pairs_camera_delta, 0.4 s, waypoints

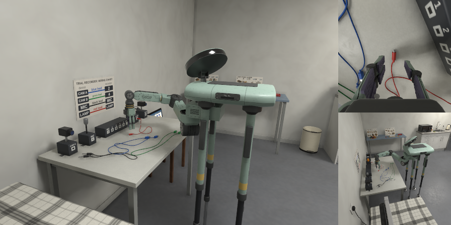R -303 106 1645, -1 97 26, -53 -22 81, 50. Base. Camera 598, 2 -97 -25

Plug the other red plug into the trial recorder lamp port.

position x=+7 y=+52 z=+15 rotation rx=-0.8 ry=+3.1 rz=+1.0 grip=-22 | base forward=+0 left=+0 turn_left=+0.0
